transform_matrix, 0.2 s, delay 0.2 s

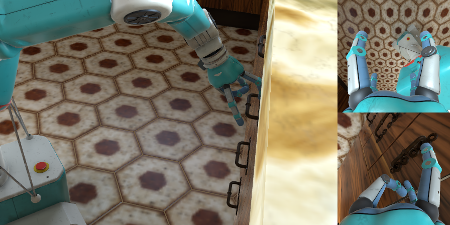R 599 -440 97, 41 -41 -81, 57 -58 58, 8, tips 0 23 85, 74 0 123, 0 45 122, -74 0 122. L 419 -13 414, 0 0 -100, 0 -100 0, 126, tips 0 73 123, 73 0 123, 0 -73 123, -73 0 123. Camera 26 -982 651, 44 66 -61, 85 -52 5
right matrix: 0.707 0.574 0.413 0.599 0.707 -0.578 -0.408 -0.440 0.004 0.580 -0.814 0.097; gripper: 0.008; thumb: 0.000 0.023 0.085; index: 0.074 0.000 0.123; middle: 0.000 0.045 0.122; ring: -0.074 0.000 0.122
left matrix: 1.000 0.001 -0.001 0.419 0.001 -1.000 0.000 -0.013 -0.001 0.000 -1.000 0.414; gripper: 0.126; thumb: 0.000 0.073 0.123; index: 0.073 0.000 0.123; middle: 0.000 -0.073 0.123; ring: -0.073 0.000 0.123

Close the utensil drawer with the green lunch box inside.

right matrix: 0.708 0.573 0.412 0.561 0.706 -0.580 -0.407 -0.402 0.006 0.579 -0.815 0.110; gripper: 0.112; thumb: 0.000 -0.063 0.124; index: 0.069 0.000 0.123; middle: 0.000 0.069 0.123; ring: -0.069 0.000 0.123
left matrix: 1.000 0.001 0.000 0.419 0.001 -1.000 0.000 -0.013 0.000 0.000 -1.000 0.414
